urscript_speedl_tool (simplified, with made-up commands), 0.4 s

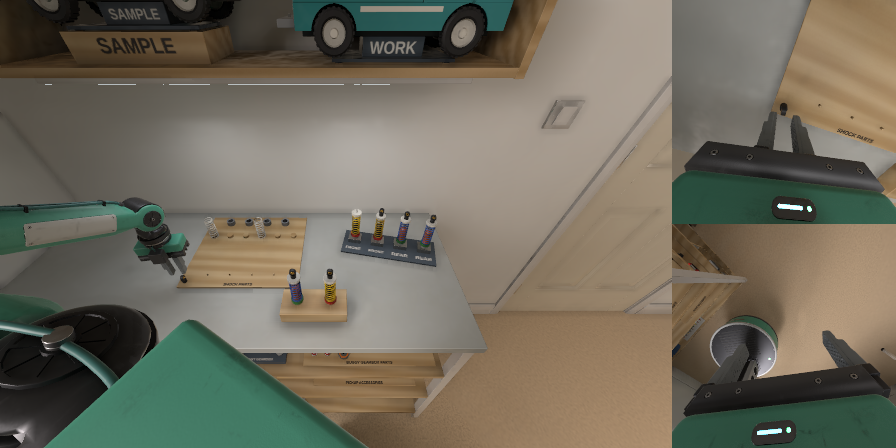R 552 513 8, 0 100 0, 86 0 -51, 110. L -467 591 466, 0 100 -1, 98 0 18, 22. Base. Head 31 41. Camera 659, 0 66 75, 100 0 0

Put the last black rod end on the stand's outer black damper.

right: speedl(in_tool([0.000, 0.000, 0.000, 0.00, 0.00, 0.00]), a=5)
right: rq_move(0)
left: speedl(in_tool([0.001, -0.001, 0.035, 0.00, 0.00, 0.00]), a=5)
left: rq_move(205)
set_base([0.000, 0.000, 0.000])
set_head([0.00, 0.00])
